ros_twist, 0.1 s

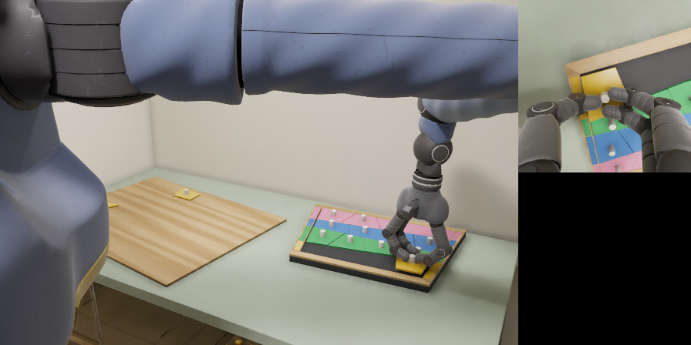R 524 -728 35, 2 5 -100, 64 76 5, 3, tips 0 -15 159, 15 14 161, -15 7 159. Base. Camera -516 -470 600, 94 8 -33, 8 -100 0

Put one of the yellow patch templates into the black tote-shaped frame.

twist: {linear: {x: -0.004, y: -0.001, z: -0.014}, angular: {x: 0.02, y: 0.14, z: 0.04}}
gripper: {position: 0.000}
thumb: {thumb_x: 0.000, thumb_y: 0.000, thumb_z: 0.000}
index: {index_x: 0.000, index_y: 0.000, index_z: 0.000}
middle: {middle_x: 0.000, middle_y: 0.000, middle_z: 0.000}
cmd_vel: {linear: {x: 0.000, y: 0.000}, angular: {z: 0.00}}
